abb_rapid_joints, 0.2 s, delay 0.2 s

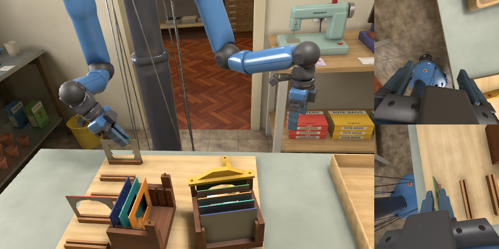R joints 10 -11 119 33 -102 -71, 391 -150 119, 14 51 -85, 94 -33 -4, 14. L joints 29 16 95 0 -110 16, 469 432 122, 0 0 -100, 71 -71 0, 94. Torso joints 803. Base. Camera 1178 -28 675, -82 10 -57, 19 98 -11
T_ROB_R: MoveAbsJ [9.8,-10.6,118.9,32.5,-102.4,-71.2], vmax, fine, tool0;
T_ROB_R: g_MoveTo 14.4;
T_ROB_L: MoveAbsJ [29.1,15.8,94.8,-0.1,-110.5,15.9], vmax, fine, tool0;
T_ROB_L: g_MoveTo 94.0;
Set_torso [803.2];
Set_base [0.0,0.0,0.0];

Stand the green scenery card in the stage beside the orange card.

T_ROB_R: MoveAbsJ [9.6,-10.7,119.1,32.3,-102.0,-71.3], vmax, fine, tool0;
T_ROB_R: g_MoveTo 1.5;
